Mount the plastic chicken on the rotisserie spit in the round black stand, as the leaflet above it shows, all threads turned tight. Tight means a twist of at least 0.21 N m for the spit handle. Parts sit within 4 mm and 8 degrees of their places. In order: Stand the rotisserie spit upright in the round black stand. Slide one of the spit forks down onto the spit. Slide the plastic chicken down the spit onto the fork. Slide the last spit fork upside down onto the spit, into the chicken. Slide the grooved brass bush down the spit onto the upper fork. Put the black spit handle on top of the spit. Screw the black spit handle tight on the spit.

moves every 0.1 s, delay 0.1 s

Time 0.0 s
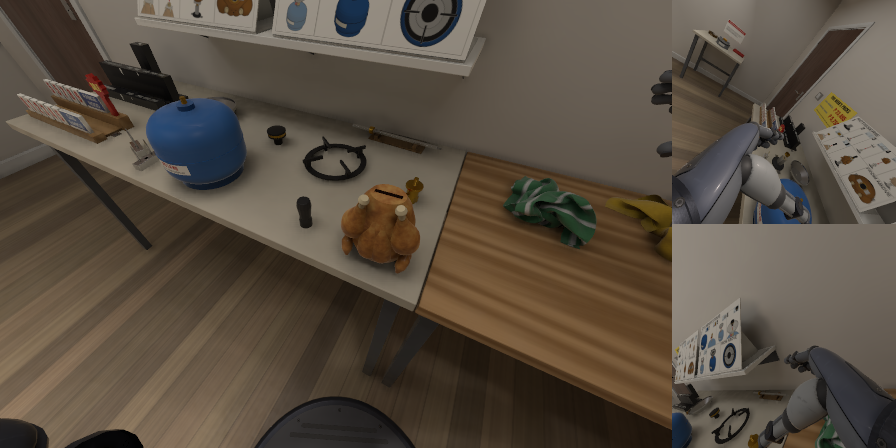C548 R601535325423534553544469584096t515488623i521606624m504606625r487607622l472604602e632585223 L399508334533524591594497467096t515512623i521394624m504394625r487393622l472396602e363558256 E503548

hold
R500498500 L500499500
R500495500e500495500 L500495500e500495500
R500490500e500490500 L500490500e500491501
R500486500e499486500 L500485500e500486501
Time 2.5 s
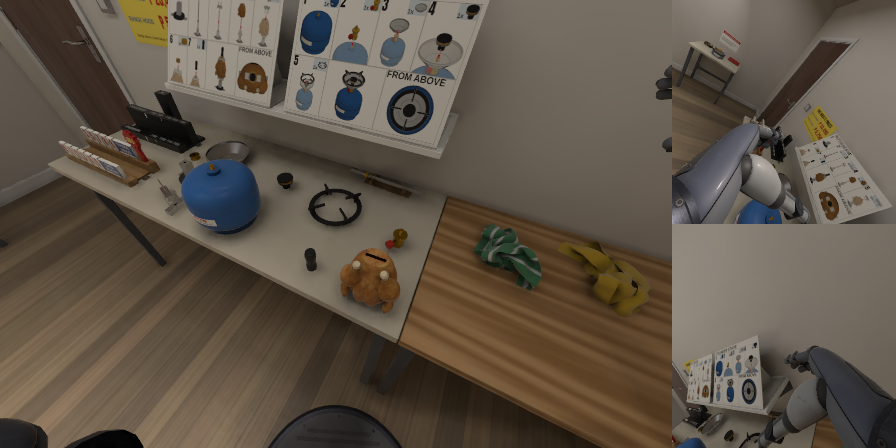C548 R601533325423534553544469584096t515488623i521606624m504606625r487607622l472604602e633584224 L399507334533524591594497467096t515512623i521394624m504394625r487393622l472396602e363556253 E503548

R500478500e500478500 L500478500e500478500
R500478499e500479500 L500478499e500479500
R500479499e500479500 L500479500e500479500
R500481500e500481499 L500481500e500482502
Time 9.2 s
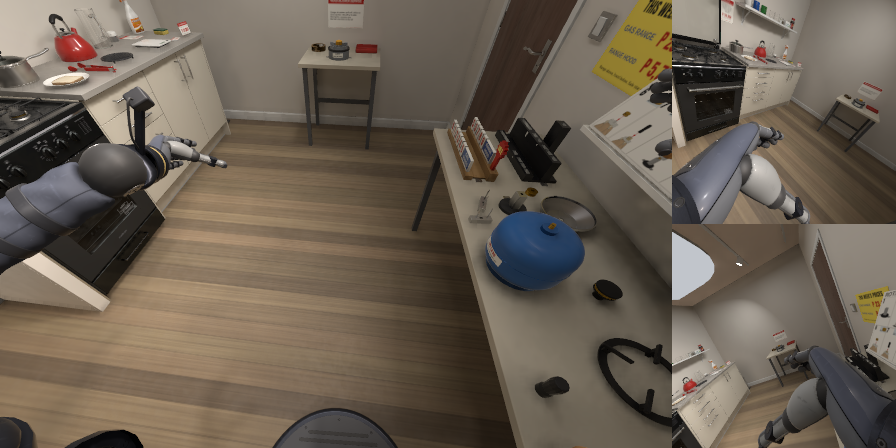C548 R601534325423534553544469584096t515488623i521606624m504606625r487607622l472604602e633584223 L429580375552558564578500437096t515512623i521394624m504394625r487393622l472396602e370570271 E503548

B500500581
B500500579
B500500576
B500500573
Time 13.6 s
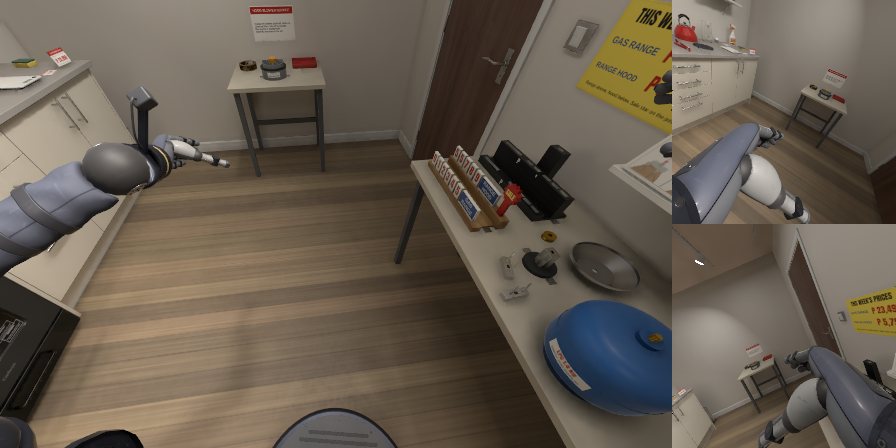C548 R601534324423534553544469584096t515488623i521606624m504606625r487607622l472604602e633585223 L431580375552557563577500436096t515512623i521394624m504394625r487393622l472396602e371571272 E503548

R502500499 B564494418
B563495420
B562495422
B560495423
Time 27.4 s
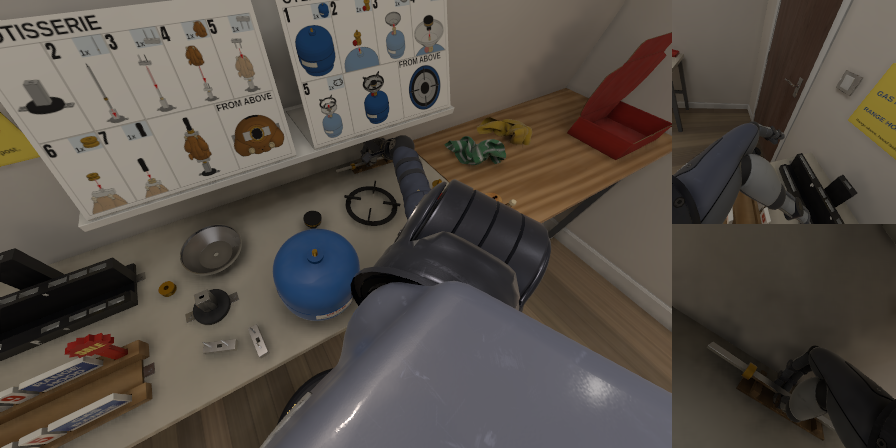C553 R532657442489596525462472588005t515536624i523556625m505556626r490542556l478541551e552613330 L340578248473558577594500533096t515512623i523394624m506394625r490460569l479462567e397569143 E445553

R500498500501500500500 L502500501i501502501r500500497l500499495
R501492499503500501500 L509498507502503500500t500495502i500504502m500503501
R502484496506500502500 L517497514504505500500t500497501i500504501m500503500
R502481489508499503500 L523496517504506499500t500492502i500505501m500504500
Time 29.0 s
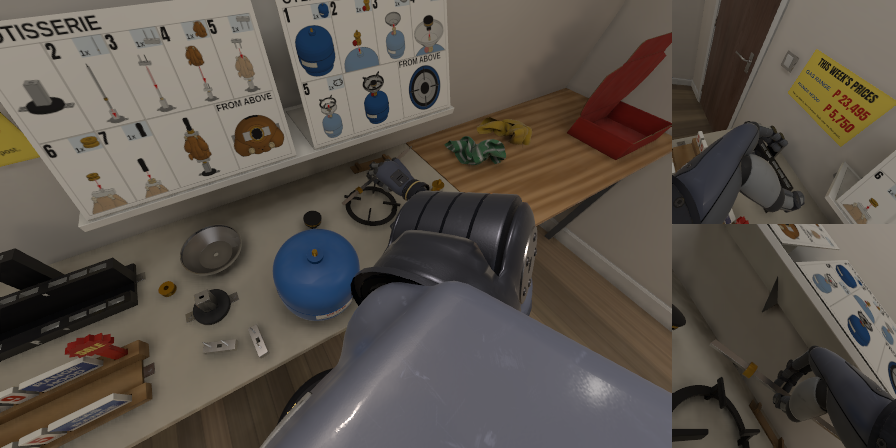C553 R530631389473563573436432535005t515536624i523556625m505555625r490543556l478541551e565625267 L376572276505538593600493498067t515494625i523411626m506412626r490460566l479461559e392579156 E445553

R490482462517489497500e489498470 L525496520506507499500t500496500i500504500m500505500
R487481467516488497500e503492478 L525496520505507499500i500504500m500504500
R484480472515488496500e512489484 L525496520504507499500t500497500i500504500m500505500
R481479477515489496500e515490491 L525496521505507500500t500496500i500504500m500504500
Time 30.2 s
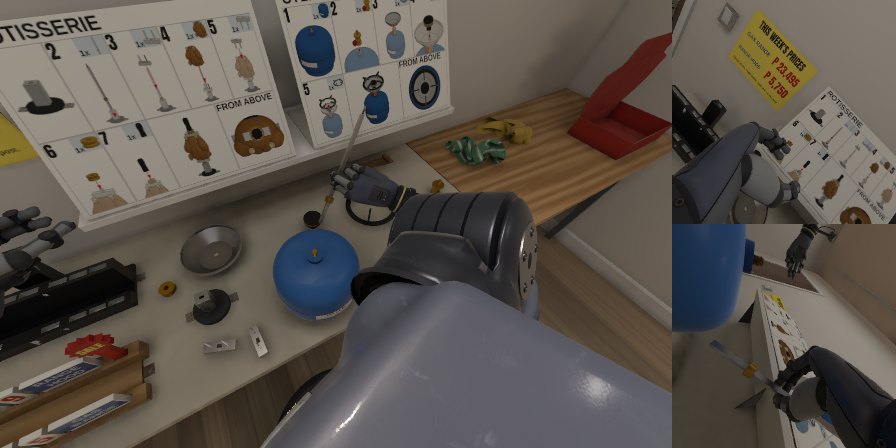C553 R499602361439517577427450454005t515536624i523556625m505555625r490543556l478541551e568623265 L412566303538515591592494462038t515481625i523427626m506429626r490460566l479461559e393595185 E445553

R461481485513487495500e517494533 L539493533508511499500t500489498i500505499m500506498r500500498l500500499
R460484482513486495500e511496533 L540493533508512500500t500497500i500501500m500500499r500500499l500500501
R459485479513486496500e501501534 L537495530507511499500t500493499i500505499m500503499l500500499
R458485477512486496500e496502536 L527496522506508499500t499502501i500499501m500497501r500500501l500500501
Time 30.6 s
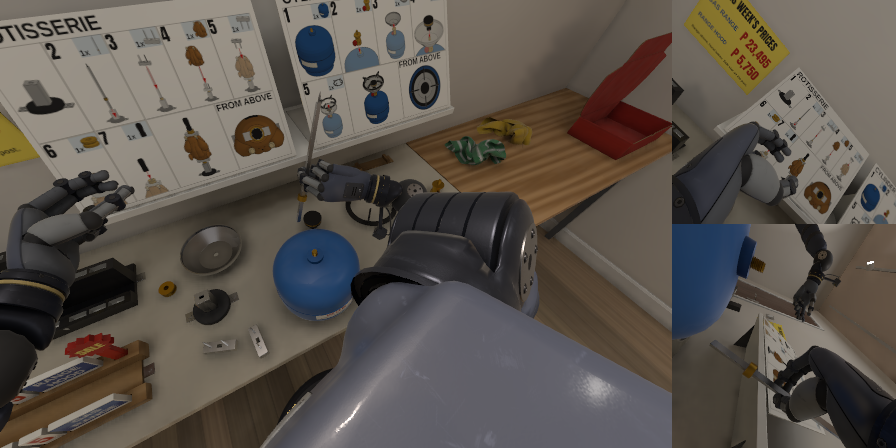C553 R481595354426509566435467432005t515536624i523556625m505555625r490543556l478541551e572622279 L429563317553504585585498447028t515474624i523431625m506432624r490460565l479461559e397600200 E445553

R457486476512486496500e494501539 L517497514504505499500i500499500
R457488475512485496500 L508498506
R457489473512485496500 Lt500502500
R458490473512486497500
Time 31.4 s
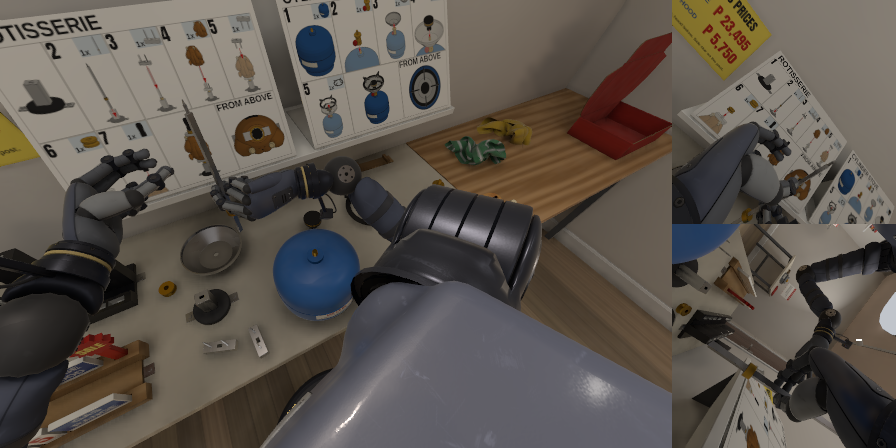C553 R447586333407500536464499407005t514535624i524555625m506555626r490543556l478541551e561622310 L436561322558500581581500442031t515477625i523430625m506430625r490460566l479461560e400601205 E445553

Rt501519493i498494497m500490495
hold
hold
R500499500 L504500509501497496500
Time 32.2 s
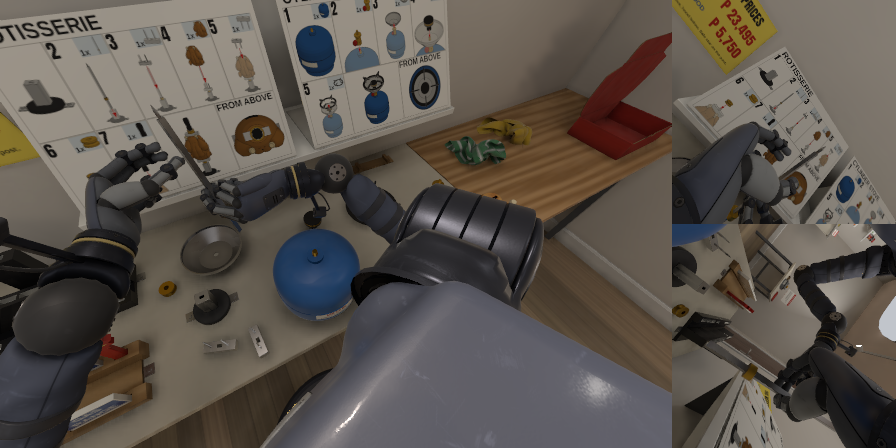C553 R446586333406500534466500406005t514536624i523555624m507556626r490543556l478541551e560622310 L439562328553494585584493447027t515474624i523431625m506431625r490460566l478461559e409608214 E445553

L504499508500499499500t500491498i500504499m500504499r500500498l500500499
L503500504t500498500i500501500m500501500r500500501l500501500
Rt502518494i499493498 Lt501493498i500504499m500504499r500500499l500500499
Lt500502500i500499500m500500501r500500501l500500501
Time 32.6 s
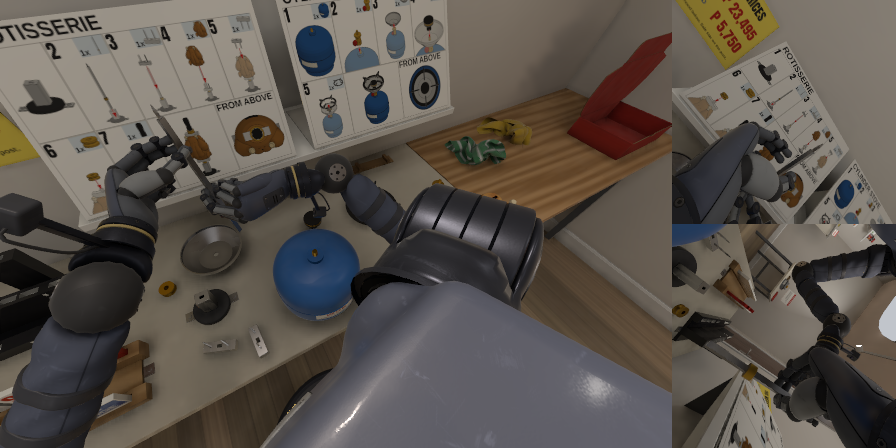C553 R446586333406500534466500406005t514536624i523555624m507556626r490543556l478541551e560622311 L441562332552493585585492448019t515468624i523434625m506434625r490460565l479461559e411609218 E445553

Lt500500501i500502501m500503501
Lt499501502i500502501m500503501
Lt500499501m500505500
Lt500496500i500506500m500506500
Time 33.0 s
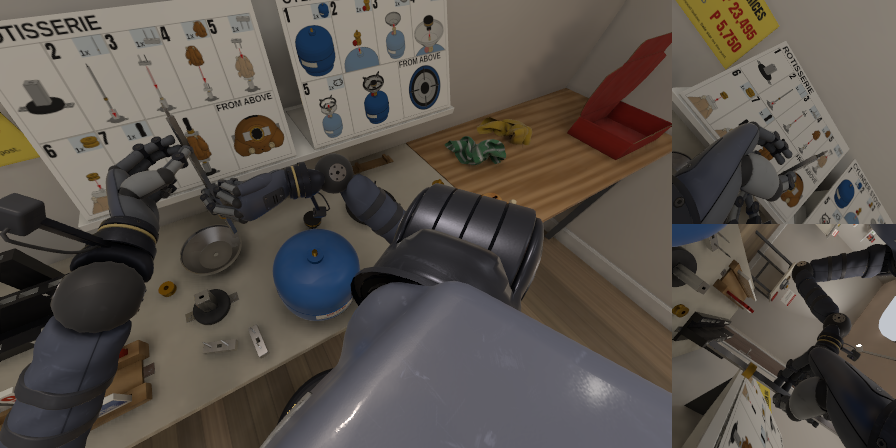C553 R446586333406500534466500406005t515536624i524556625m507555626r490543556l478541551e560622311 L441562332552493585585492448016t515468625i523436626m506438626r490460566l478461560e411609218 E445553

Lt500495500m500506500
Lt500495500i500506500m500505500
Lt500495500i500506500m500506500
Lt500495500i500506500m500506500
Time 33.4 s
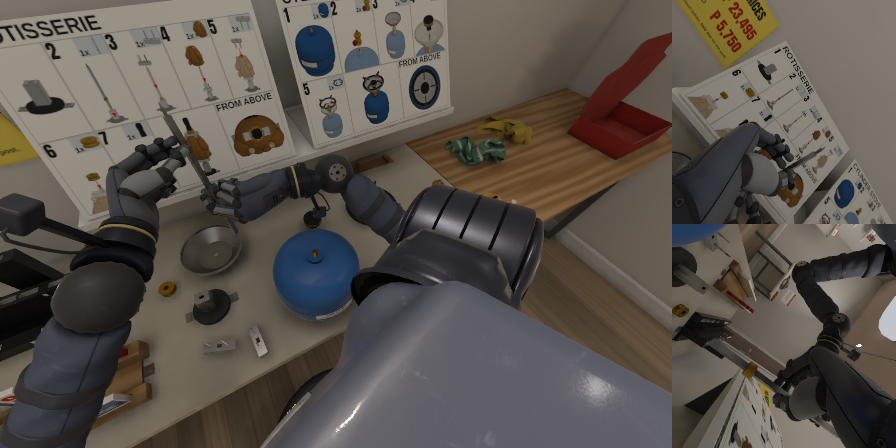C553 R446586333406500534466500406005t515536624i524556625m507555626r490543556l478541551e560622311 L441562332552493585585492448005t515463625i523442626m506444626r490460566l478461560e411609217 E445553

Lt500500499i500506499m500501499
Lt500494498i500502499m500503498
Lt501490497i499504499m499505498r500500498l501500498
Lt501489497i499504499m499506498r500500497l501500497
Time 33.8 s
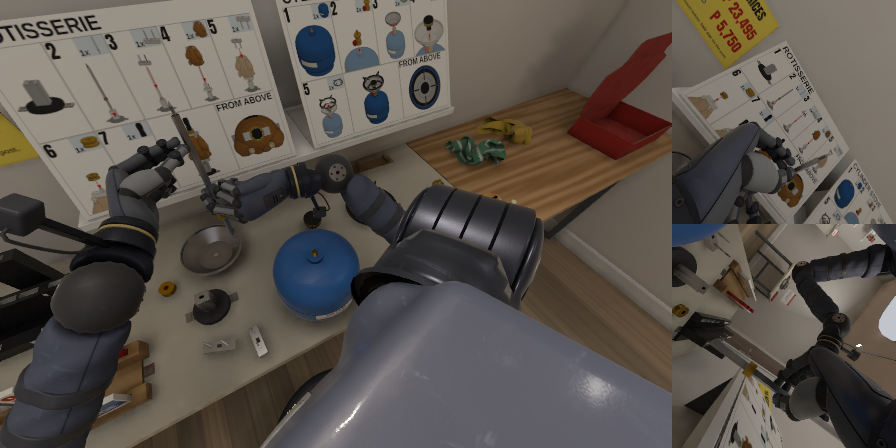C553 R446586333406500534466500406005t515536624i524556625m507555626r490543556l478541551e560622311 L441562332552493585585492448000t515459624i523448625m506448625r490460566l478461560e411609217 E445553

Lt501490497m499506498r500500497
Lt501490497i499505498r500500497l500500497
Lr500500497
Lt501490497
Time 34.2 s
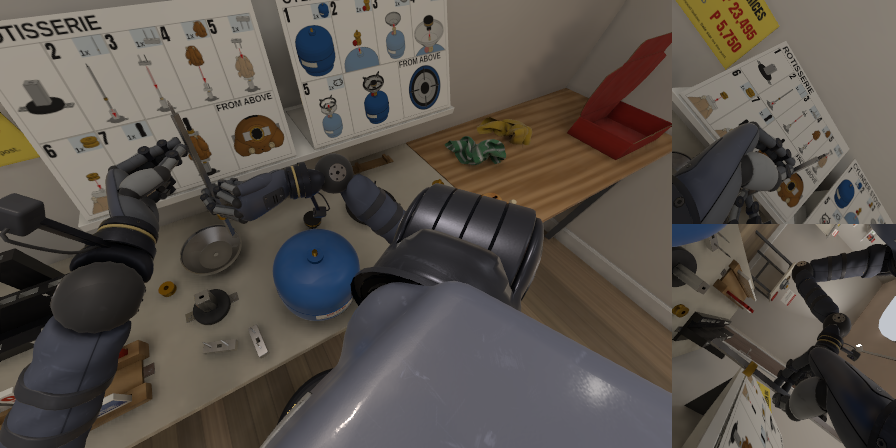C553 R446586333406500534466500406005t516536624i524556625m507555626r490543556l478541551e560622311 L441562332552493585585492448000t515457624i523449625m505450625r490460562l479461556e411609217 E445553

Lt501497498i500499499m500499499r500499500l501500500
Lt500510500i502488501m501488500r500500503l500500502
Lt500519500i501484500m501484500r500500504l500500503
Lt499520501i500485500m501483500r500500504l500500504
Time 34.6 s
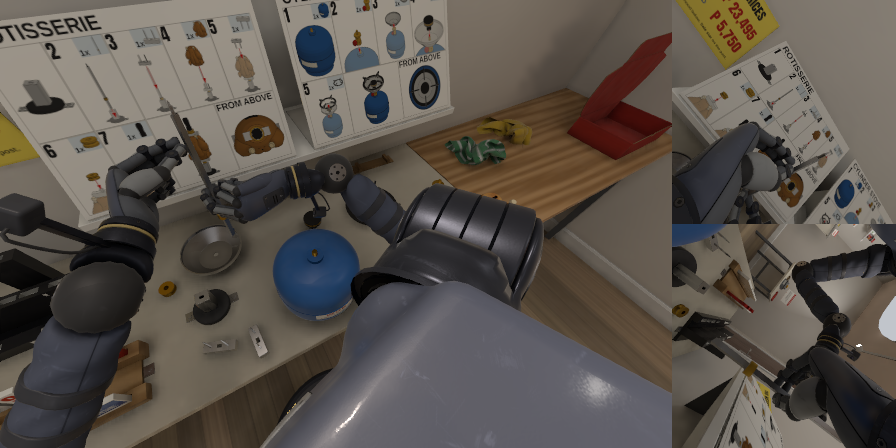C553 R446586333406500534466500406005t516536624i524556625m507555626r490543556l478541551e560622311 L441562332552493585585492448002t516460623i524442625m506444625r490460562l479461556e411609217 E445553

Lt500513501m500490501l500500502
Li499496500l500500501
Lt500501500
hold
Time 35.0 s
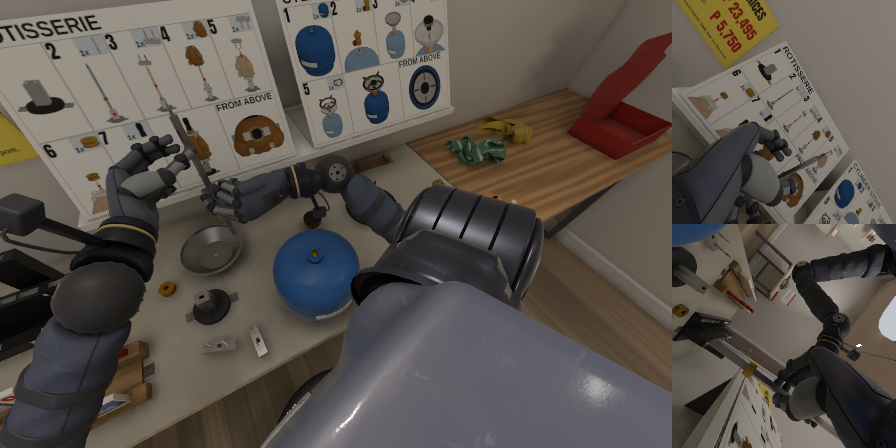C553 R446586333406500534466500406005t516536624i524556625m507555626r490543556l478541551e560622311 L441562332552493585585492448031t515477624i524431625m506430626r490460565l479461559e411609218 E445553

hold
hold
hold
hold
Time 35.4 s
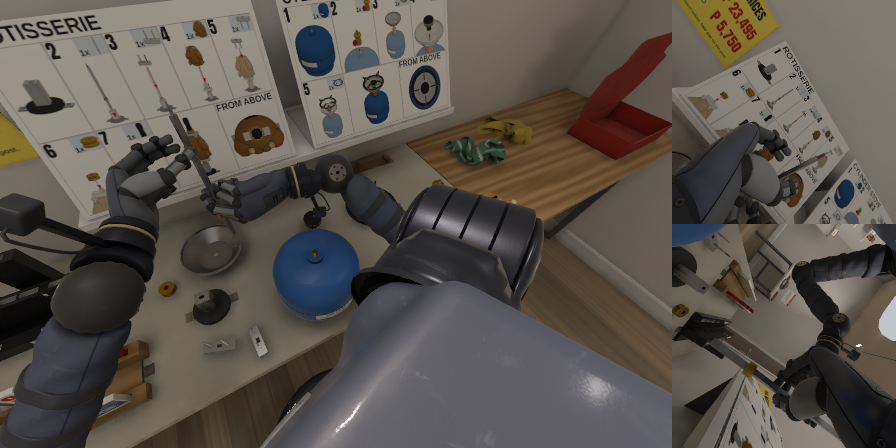C553 R446586333406500534466500406005t516536624i524556625m507555626r490543556l478541551e560622311 L441562332552493585585492448031t515476624i524430625m506430626r490460565l478461559e411609218 E445553

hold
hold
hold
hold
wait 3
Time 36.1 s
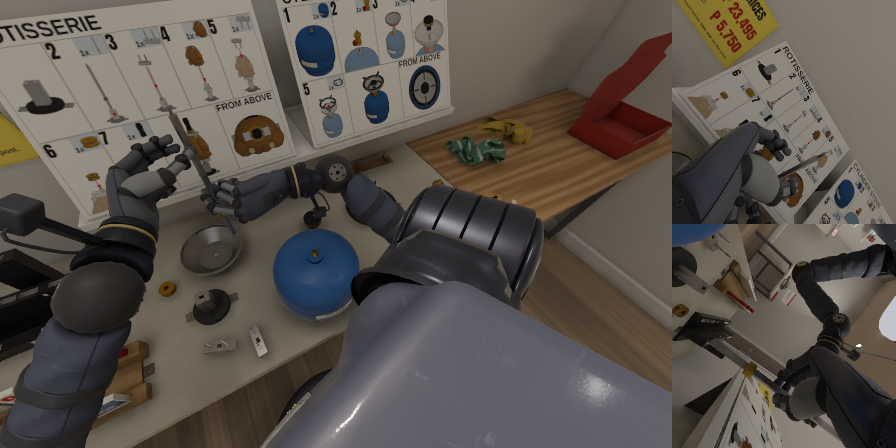C553 R446586333406500534466500406005t516536624i524556625m507555626r490543556l478541551e560622311 L441562332552493585585492448031t515476624i524430625m506430626r490460565l478461559e411609218 E445553

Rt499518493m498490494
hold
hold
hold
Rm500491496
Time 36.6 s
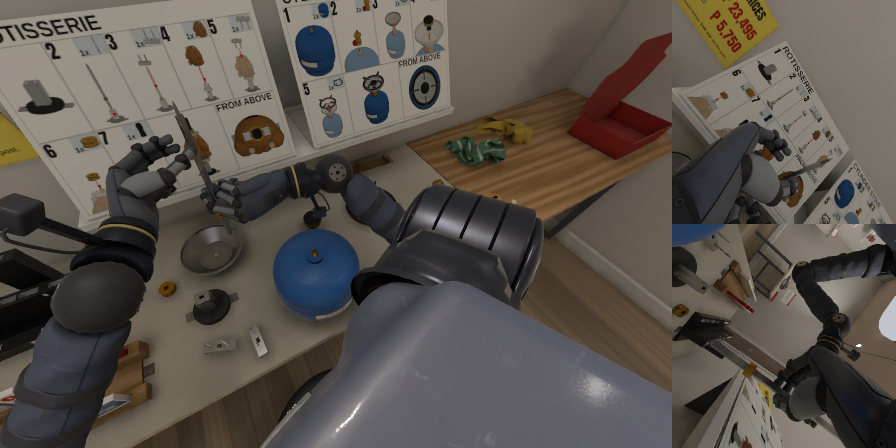C553 R446586333406500534466500406005t515536624i524556625m505555625r490543556l478541551e560622311 L441562332552493585585492448031t515476624i524430625m506430626r490460565l478461559e411609218 E445553

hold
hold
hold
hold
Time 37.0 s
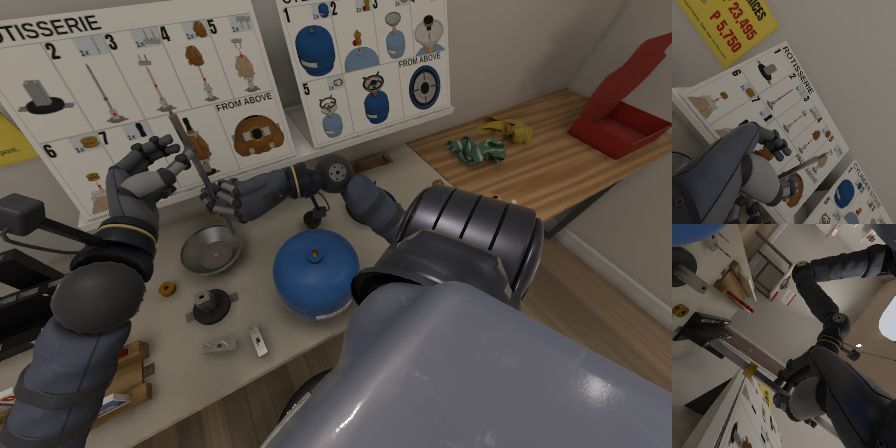C553 R446586333406500534466500406005t515536624i524556625m505555625r490543556l478541551e560622311 L441562332552493585585492448031t515476624i524430625m506430626r490460565l478461559e411609218 E445553

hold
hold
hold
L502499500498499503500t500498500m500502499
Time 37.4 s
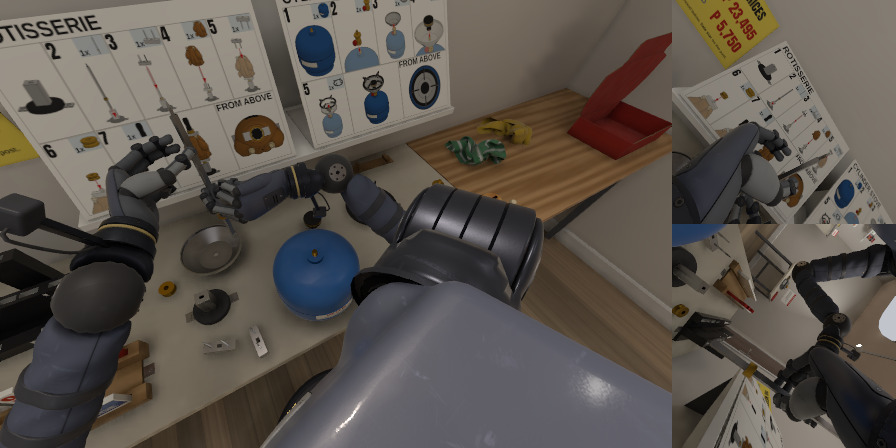C553 R446586333406500534466500406005t515536624i524556625m505555625r490543556l478541551e560622311 L441562332552493585585492448031t515476624i524430625m506430626r490460565l478461559e411609218 E445553

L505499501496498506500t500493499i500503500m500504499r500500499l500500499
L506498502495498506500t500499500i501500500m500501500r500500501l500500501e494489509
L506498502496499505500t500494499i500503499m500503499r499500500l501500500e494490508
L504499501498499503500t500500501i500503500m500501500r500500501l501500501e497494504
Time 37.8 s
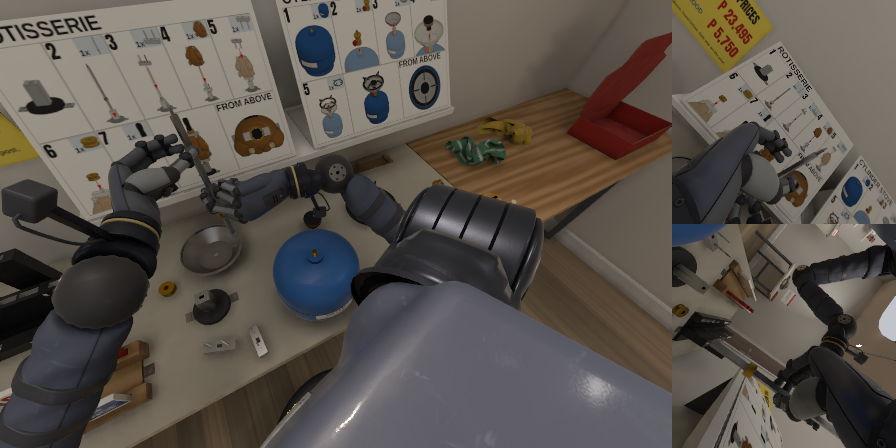C553 R446586333406500534466500406005t515536624i524556625m505555625r490543556l478541551e560622311 L443561332550502587587496450025t515472624i524432625m506433625r490460566l479461559e409605221 E445553

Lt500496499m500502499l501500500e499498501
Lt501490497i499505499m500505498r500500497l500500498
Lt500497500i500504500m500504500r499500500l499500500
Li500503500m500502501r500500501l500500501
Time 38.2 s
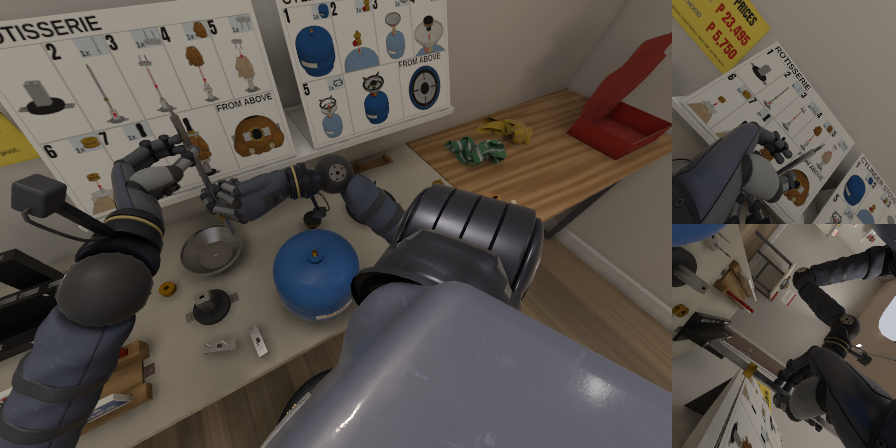C553 R446586333406500534466500406005t515536624i524556625m505555625r490543556l478541551e560622311 L444562333549503587587497451012t516465622i523437624m506438623r490460564l479461558e409605221 E445553

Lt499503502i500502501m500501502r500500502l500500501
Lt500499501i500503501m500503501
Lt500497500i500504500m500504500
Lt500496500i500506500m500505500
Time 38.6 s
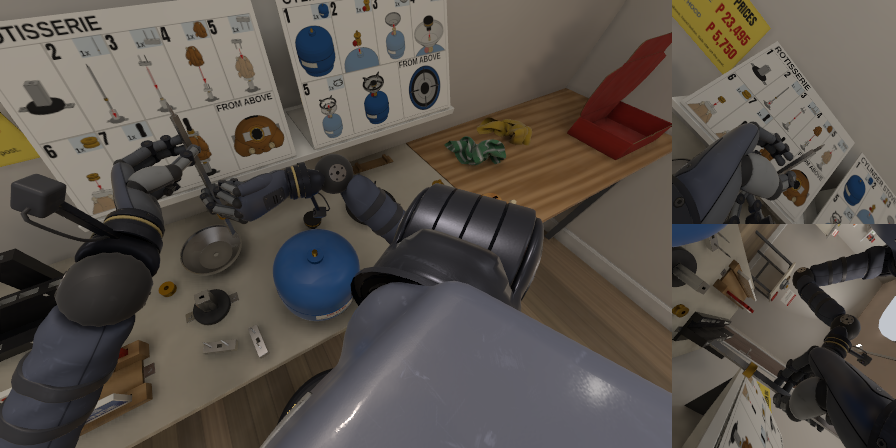C553 R446586333406500534466500406005t515536624i524556625m505555625r490543556l478541551e560622311 L444562333549503587587497451011t515466624i524440626m506440625r490460566l478461560e409605221 E445553

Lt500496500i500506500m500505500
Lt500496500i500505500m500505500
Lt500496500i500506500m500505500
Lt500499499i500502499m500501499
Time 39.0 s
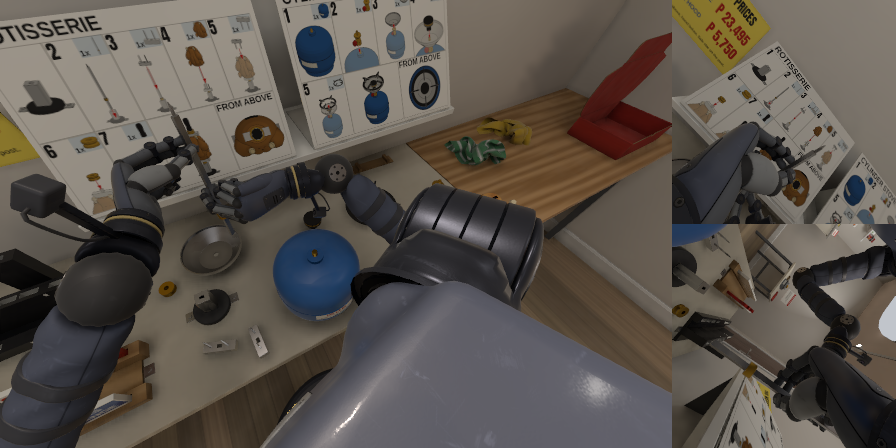C553 R446586333406500534466500406005t515536624i524556625m505555625r490543556l478541551e560622311 L444562333549503587587497451004t515464625i524445626m506445626r490460566l478461560e409605221 E445553

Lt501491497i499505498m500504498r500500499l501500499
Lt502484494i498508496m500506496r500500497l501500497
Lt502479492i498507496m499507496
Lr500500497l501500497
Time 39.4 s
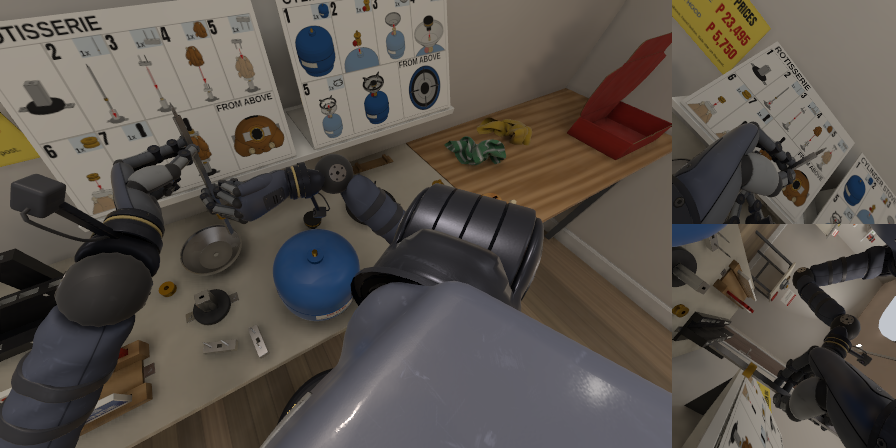C553 R446586333406500534466500406005t515536624i524556625m505555625r490543556l478541551e560622311 L444562333549503587587497451001t515464624i524448626m506447624r490460564l479461557e409605221 E445553

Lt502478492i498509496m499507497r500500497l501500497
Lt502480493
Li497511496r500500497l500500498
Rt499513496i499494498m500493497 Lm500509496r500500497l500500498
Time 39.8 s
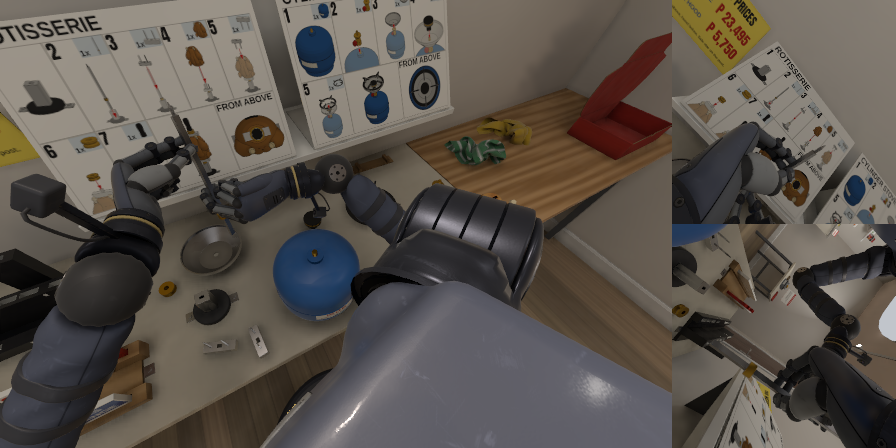C553 R446586333406500534466500406005t515536624i524556625m505555626r490543556l478541551e560622311 L444562333549503587587497451001t515462624i524447626m506446625r490460561l479461554e409605221 E445553

Rt500504499i500498499m500497499
Rt500499500i500501500m500501500
Rt500498500i500502500m500502500 Lr500499498l500499499
R500500500t500497500i500503500m500503500
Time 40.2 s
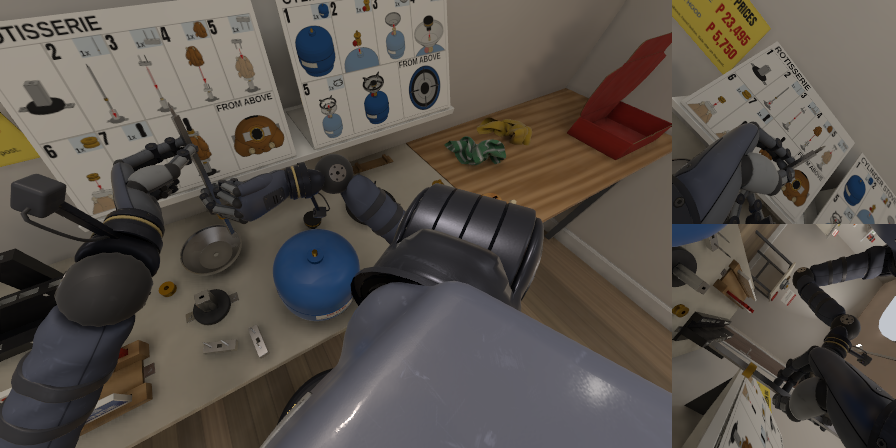C553 R446586333406500534466500406009t515534625i524558626m505557626r490543556l478541551e560622310 L444562333549503587587497451001t515462624i523446626m507446625r491460558l479461553e409605221 E445553

Rt500496500i500504500m500504500
Rt500492500i500509500m500510500r500498504l500499502 Lt503481493r499499499l500499499
Rl500498505
Rt500496500m501506500r500498507l500499504
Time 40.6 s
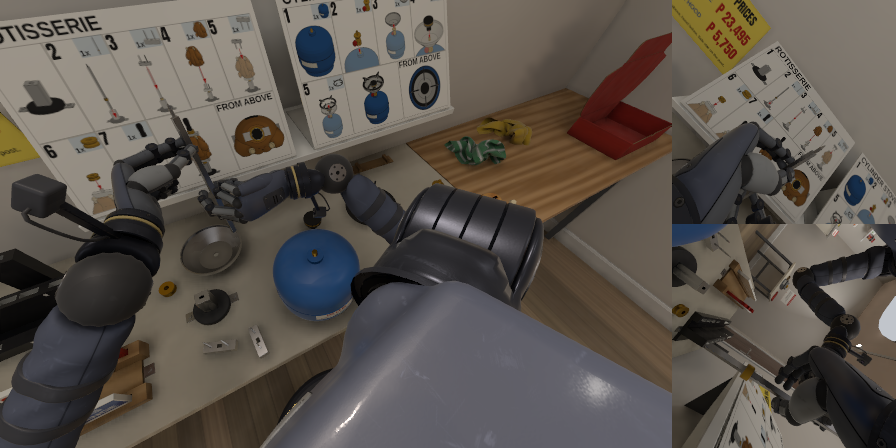C553 R446586333406500534466500406024t515527625i524565625m505566626r490541559l478540553e560622311 L444562333549503587587497451001t515462624i523446626m507446625r490459557l478459551e409605221 E445553

Rr500500504 Lr500498499l500499499
Ri500501500r500500502l501500502
Rr500500502
Rm500500499l500500502
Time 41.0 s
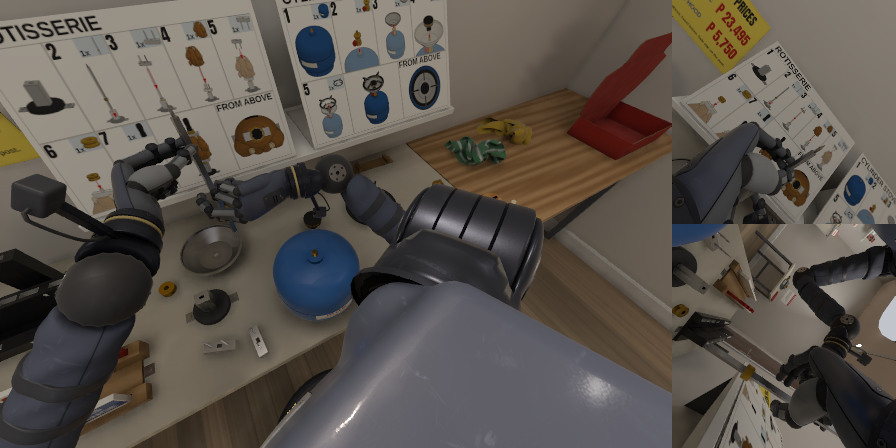C553 R446586333406500534466500406027t515526625i524568625m506567626r490541563l479540557e560622311 L444562333549503587587497451001t515462624i523446626m507446625r490457556l478458551e409605221 E445553

Rr500500502l500500502
Rr500500502
hold
Rr500499501
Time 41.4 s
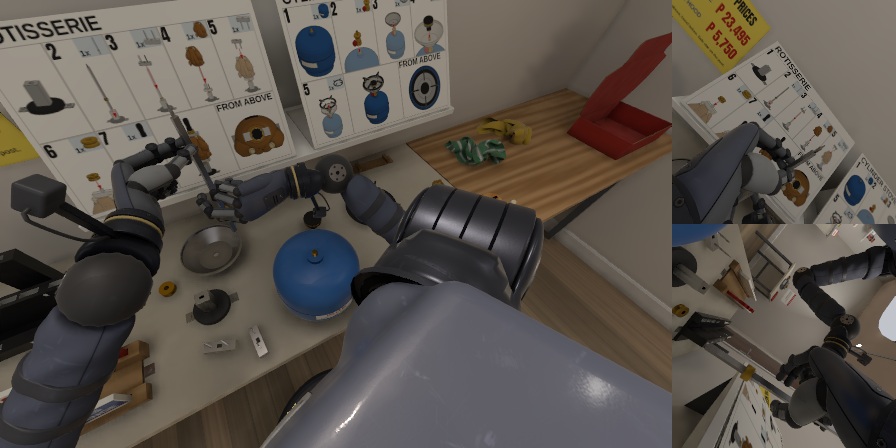C553 R446586333406500534466500406027t515526625i524568625m506567625r490541565l478540559e560622311 L444562333549503587587497451001t515462624i523446626m507446625r490457556l478458550e409605221 E445553

R501500499t500498500i500502500m500503500l501499501 L499501499499501500500
R507500497 L494507497494502500500
R513499495t500497500i500503500m500504500 L488514495488503500500
R519499493 L484519492485505499500
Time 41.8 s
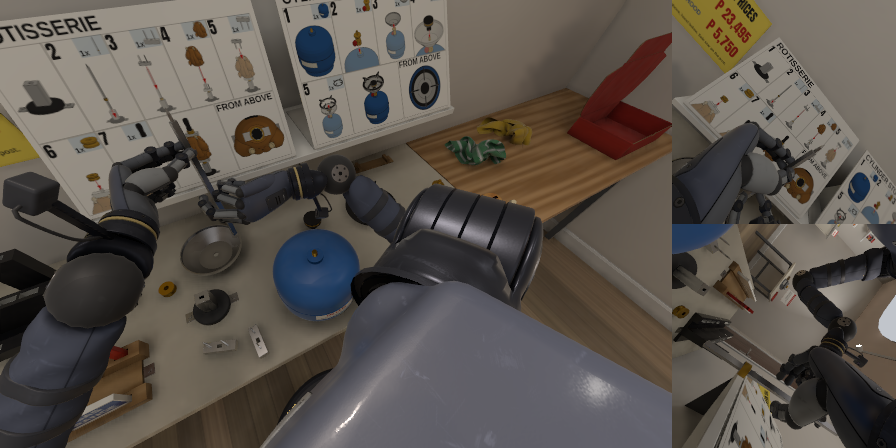C553 R448586332406500534466500406032t515524625i524570625m506570625r490540566l479539560e562621308 L441565332551511585586492449001t515462624i523446626m507446625r490457556l478458550e405602219 E445553

R521500492 L483521490485508499500
R519500492 L484521488487511499500
R514500494 L486520486489513498500
R507500497 L487519484492515497500
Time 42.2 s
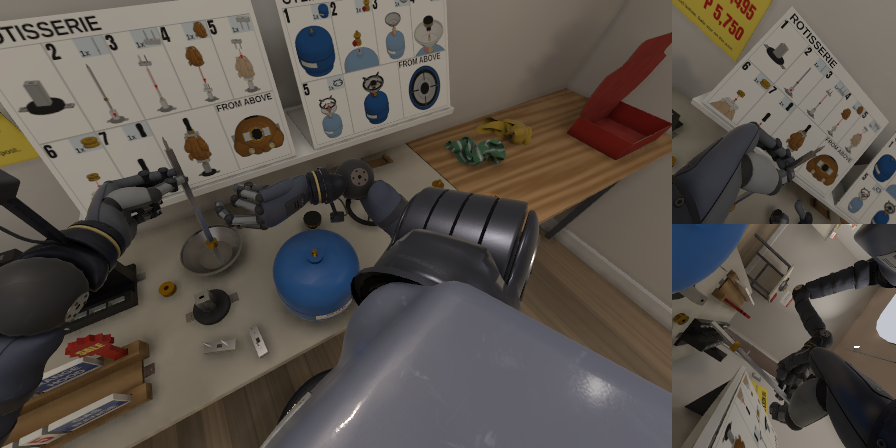C553 R456586329406500534466500406034t514522625i524571625m506572625r490540566l479539560e569621302 L435575326564525573577480440001t515462624i523447626m507445626r490457556l478458550e395593210 E445553

L487517482495517496500
L487515481500517495500
L488512481504517495500
L489510480507515495500
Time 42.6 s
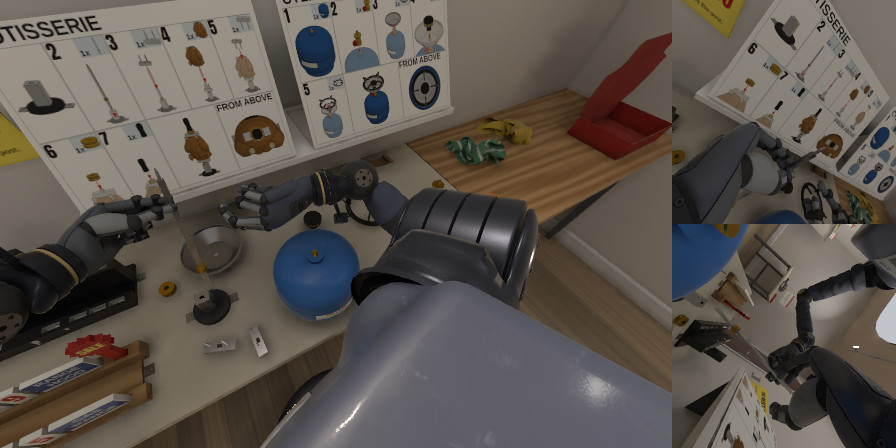C553 R457586329406500534466500406034t514522625i524571625m506572625r490540566l479539560e569620301 L430582318581522554558475423001t514462624i523447626m507445626r490457556l478458550e389586196 E445553

L488507481510513495500
L488506481513511495500
L489504481515509496500
L490503482515507497500t505481493
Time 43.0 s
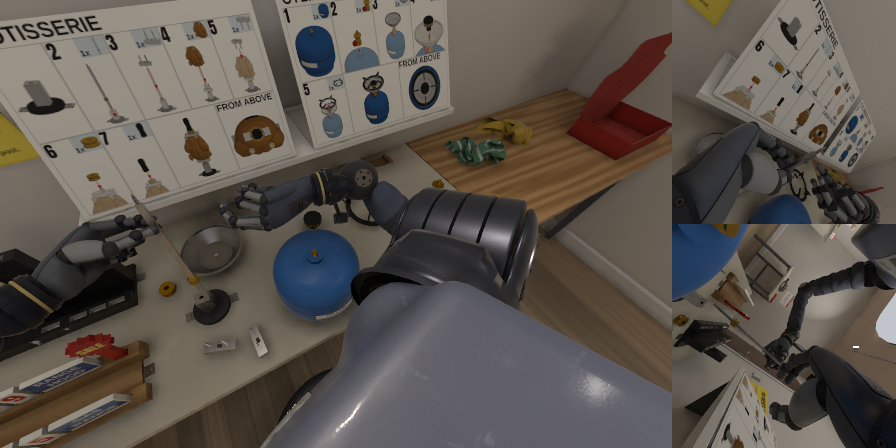C553 R457586329406500534466500406034t514522625i524571625m506572625r490540566l479539560e569620301 L425584309590507543544486411001t514462624i523447626m507445626r490457556l478458550e393595188 E445553

L491502484514505497500e521530494
L495507490509503498500e515520496
L498511497
L500508500
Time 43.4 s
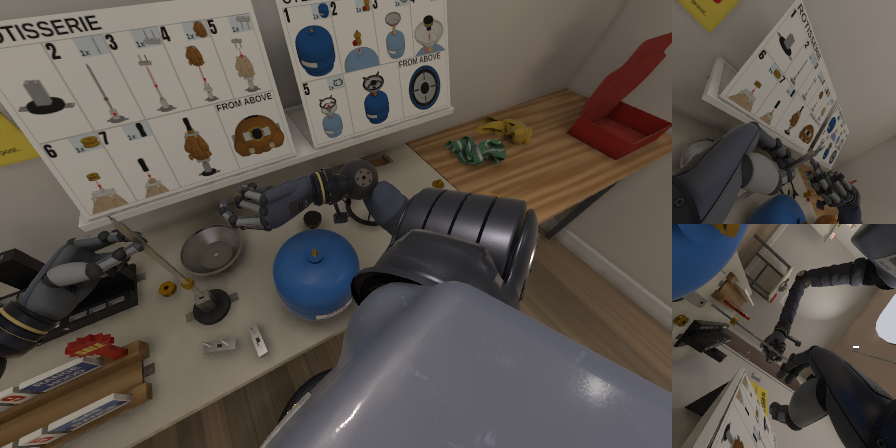C553 R457586329406500534466500406034t514522625i524571625m506572625r490540566l479539560e569620302 L422587305592499539539497408001t515462624i523447626m507446625r490457556l478458550e400604186 E445553

hold
L501500500
hold
hold
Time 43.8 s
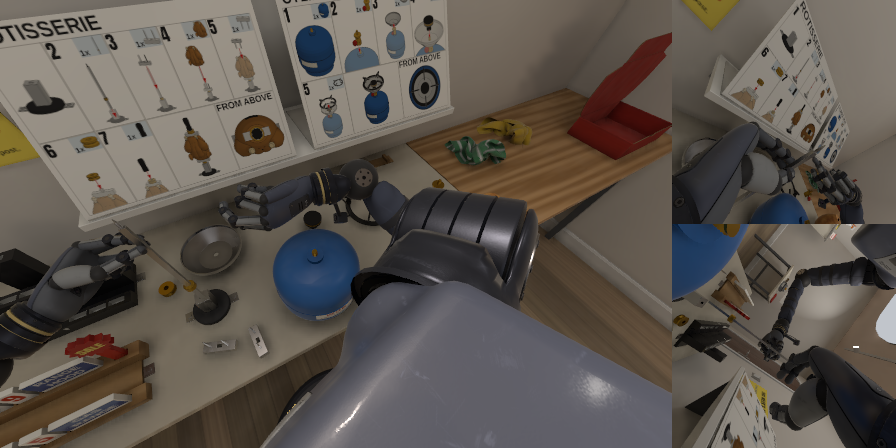C553 R457586329406500534466500406034t514522625i524571625m506572625r490540566l479539560e569620302 L422587305592499539539497408001t516462624i523447626m507446625r490457556l478458550e400605186 E445553

hold
L497501503500498500500
L493502505500497501500
L494505504
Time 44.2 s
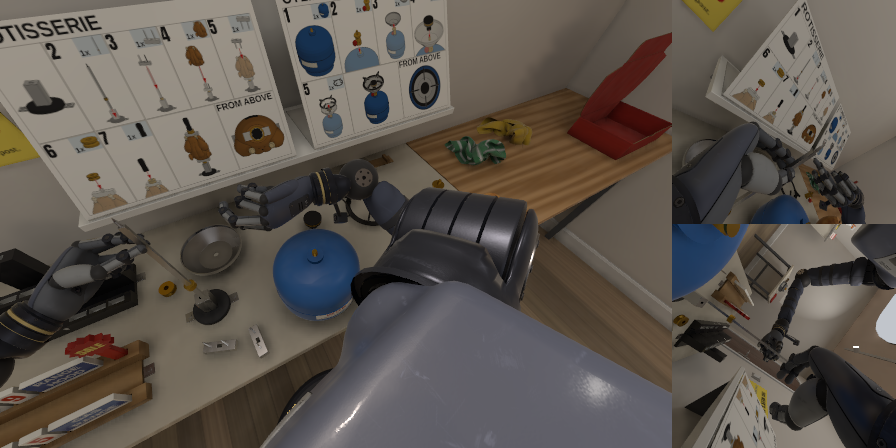C553 R457586329406500534466500406034t514522625i524571625m506572625r490540566l479539560e569620301 L421588306591499541541497409001t516462624i523447626m507446625r490457556l478458550e400605187 E445553

L498506502501499500500
hold
L500501500
L500500500
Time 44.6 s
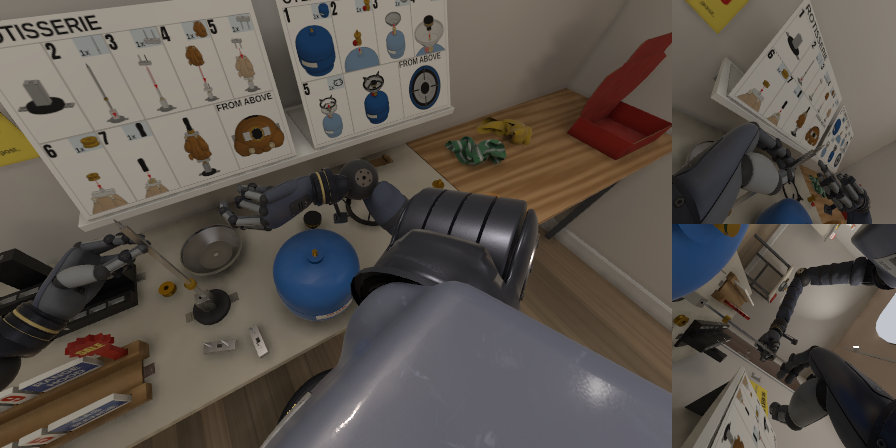C553 R457586329406500534466500406034t514522625i524571625m506572625r490540566l479539560e569620301 L420590307591499542542498409001t516462624i523447626m507446625r490457556l478458550e401606187 E445553

hold
hold
L500503499499498501500
L501505499499495502500
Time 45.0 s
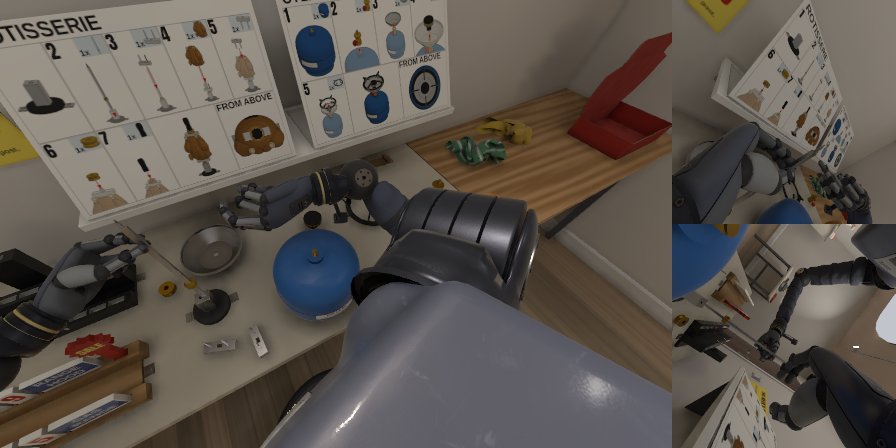C553 R457586329406500534466500406034t514522625i524571625m506572625r490540566l479539560e569620301 L420590307590500543543498410001t516462624i523447626m507446625r490457556l478458550e401606187 E445553

L501506499500494503500
L501505499500495502500
L500505499499497501500t502481493
L500504500
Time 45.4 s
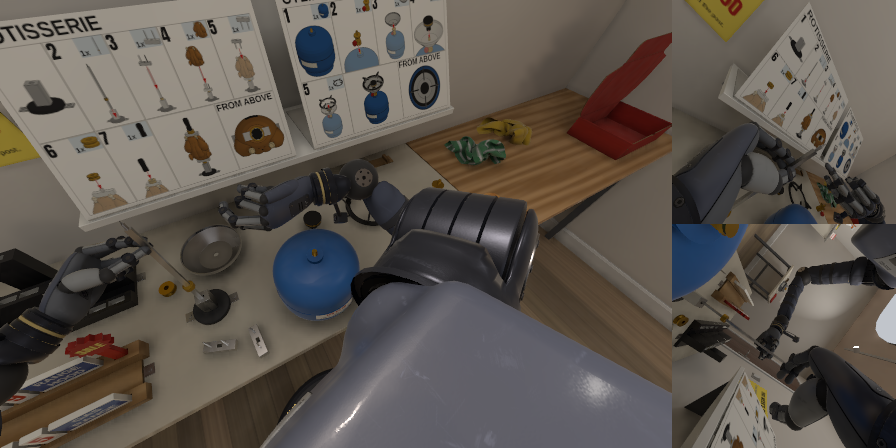C553 R457586329406500534466500406034t514522625i524571625m506572625r490540566l479539560e569620302 L420592307587502549549499413001t517462624i523446626m507446625r490457556l478458550e401606184 E445553

hold
R500500500
L500502500
L500496500
L500490500t500482493
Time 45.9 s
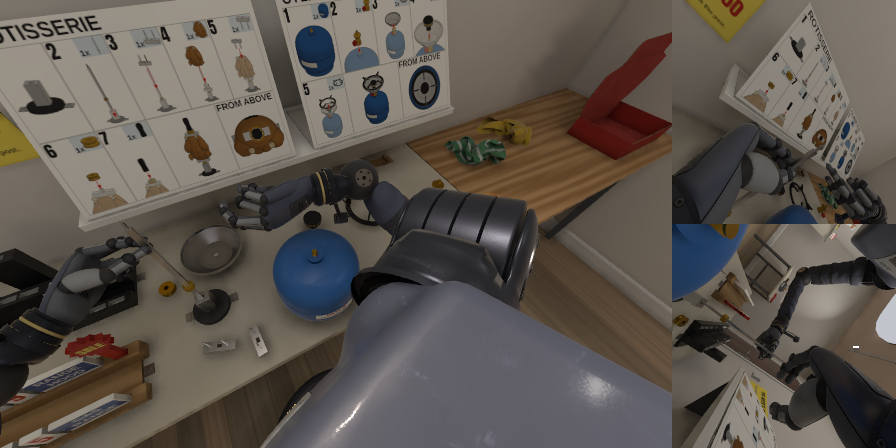C553 R457586328406500534466500406034t514522625i524571625m506572625r490540566l479539560e569620301 L420592307587503550550498413001t517462624i523446626m507446625r490457556l478458550e401605184 E445553

L500490500
L500496500
hold
L500500500
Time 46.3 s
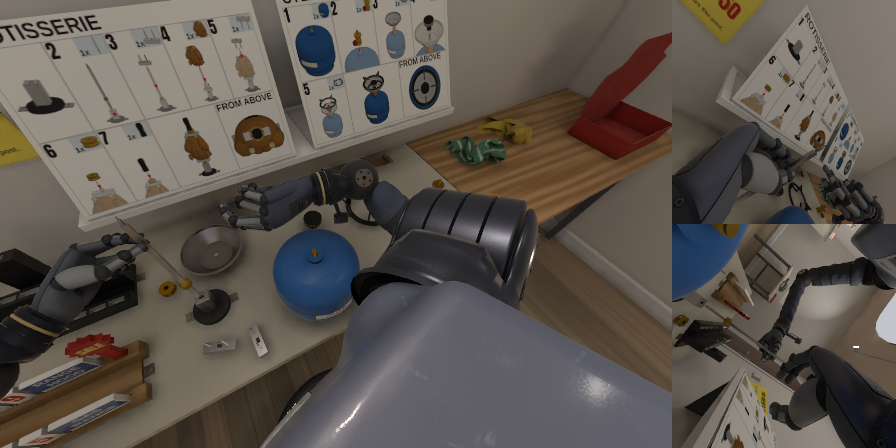C553 R457586328406500534466500406034t514522625i524571625m506572625r490540566l479539560e569620301 L420589307587503550550498413001t516462624i523447626m507446625r490457556l478458550e400604184 E445553

hold
hold
L501500498501496500500
L502501497502493500500
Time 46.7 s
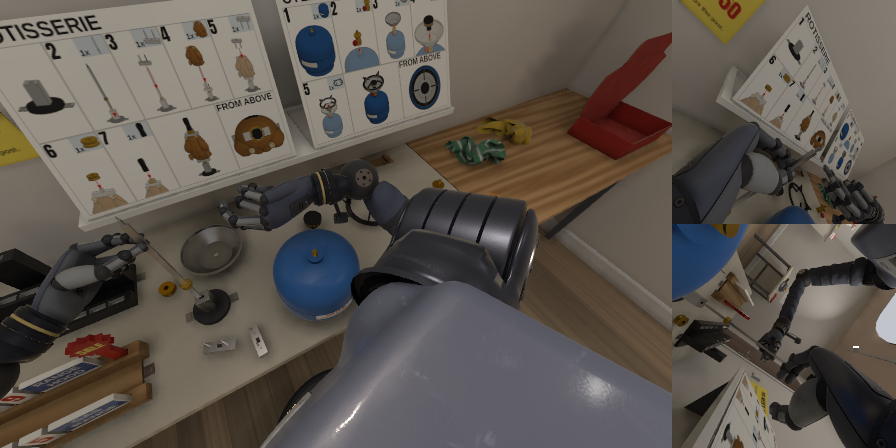C553 R457586328406500534466500406034t514522625i524571625m506572625r490540566l479539560e569620301 L420589307586503550550498414001t516462624i523447626m507446625r490457556l478458550e400604183 E445553

L501504497
L500506499
L500508500
L500508500
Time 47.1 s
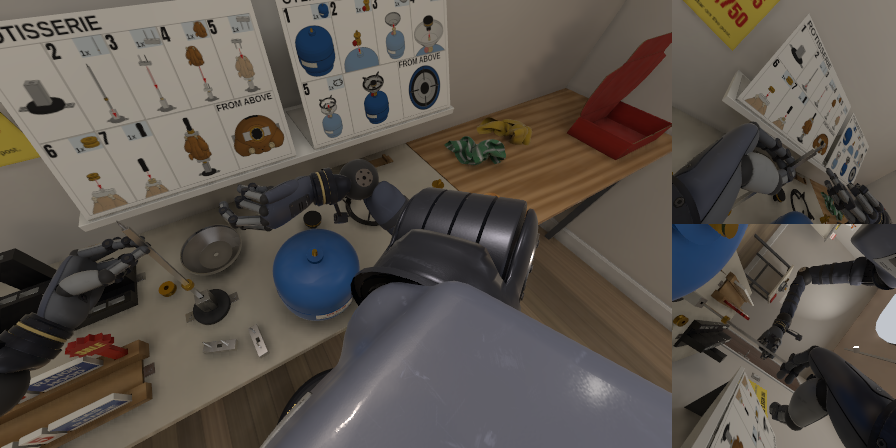C553 R457586328406500534466500406034t514522625i524571625m506572625r490540566l479539560e569620301 L420591306584502555555500416001t516462624i523447626m507446625r490457556l478458550e401606181 E445553

L500505500
R500500500 L500505500500499500500t499482493i498511496
hold
hold
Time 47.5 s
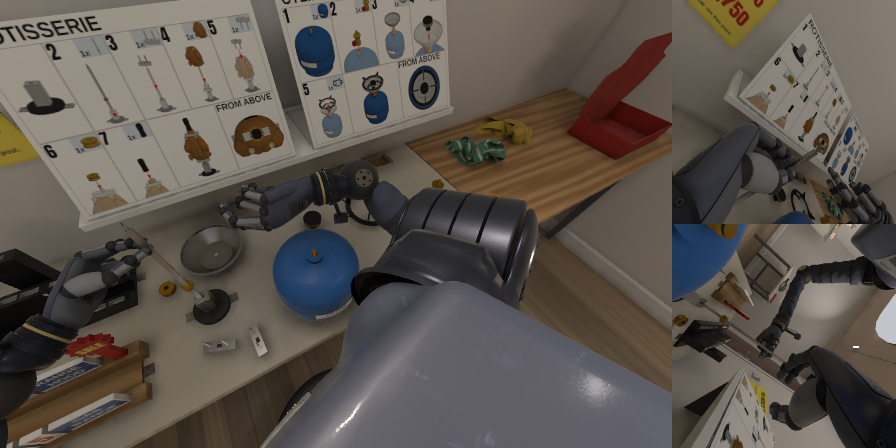C553 R457586329406500534466500406034t514522625i524571625m506572625r490540566l479539560e569620302 L420592307583501556556500417001t517462624i524446626m507446625r490457556l478458550e402607182 E445553

L499496500
L500490500
L499491500
hold
